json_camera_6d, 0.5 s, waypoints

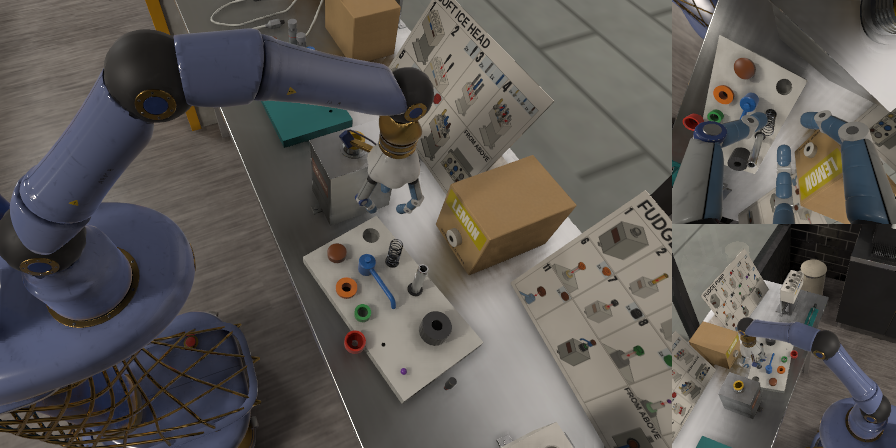R 94 -44 830, -2 53 85, 87 -41 27, 44, tips 0 -30 146, 26 15 146, -25 15 146. Camera 847, 1 -54 -84
{"arm": {"position": [0.094, -0.044, 0.830], "rotation": [-0.493, -0.740, 0.458, 0.870, -0.410, 0.274], "gripper": 0.044, "thumb": [0.000, -0.030, 0.146], "index": [0.026, 0.015, 0.146], "middle": [-0.025, 0.015, 0.146]}}

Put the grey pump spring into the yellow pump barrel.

{"arm": {"position": [0.118, 0.028, 0.846], "rotation": [-0.485, -0.745, 0.459, 0.875, -0.408, 0.262], "gripper": 0.044, "thumb": [0.000, -0.030, 0.146], "index": [0.026, 0.015, 0.146], "middle": [-0.026, 0.015, 0.146]}}
